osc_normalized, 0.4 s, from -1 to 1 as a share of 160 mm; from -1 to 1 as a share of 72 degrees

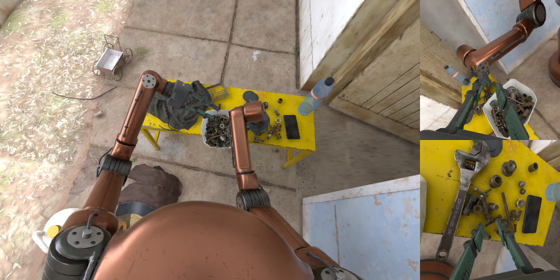R 703 -187 482, 16 -30 -94, 52 -79 34, 34. L 659 64 685, -13 -90 -43, -57 42 -71, 34. Camera 249 9 1421, 36 5 -93, 15 -99 0

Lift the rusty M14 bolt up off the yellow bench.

[0.013, -0.020, -0.056, -0.007, -0.001, 0.007, 0.50, 0.000, 0.000, 0.000, 0.000, 0.000, 0.000, 0.50]
